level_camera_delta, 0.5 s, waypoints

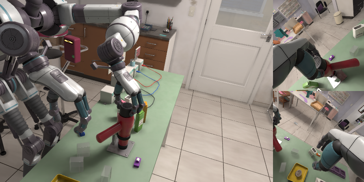R -153 400 511, 0 100 0, 95 0 -32, 57, tips 21 19 153, 30 97 155, 5 96 155. L 14 514 775, 1 100 1, -84 0 54, 49, tips 22 -23 153, 30 -92 154, 5 -93 154. Camera 740, 5 48 88, 99 -11 0

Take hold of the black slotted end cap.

R500500500500500500500t500500500i500500500m500501500 L499500503499588502485t502472493i499519496m501511497
